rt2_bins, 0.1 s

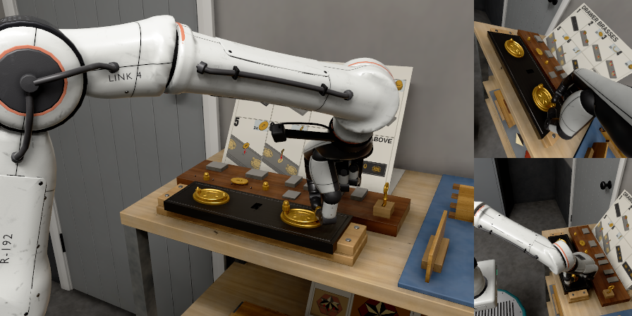R 563 -202 56, 0 1 -100, 85 52 0, 4, tips 24 48 154, 26 84 157, 9 63 91, -14 60 81, -31 59 74. Base. Camera -158 -458 471, 80 47 -37, 50 -87 -3

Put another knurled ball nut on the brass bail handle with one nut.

0 128 128 128 128 128 128 245 128 128 128 128 128 128 128 128 131 128 127 129 128 127 130 128 128 128
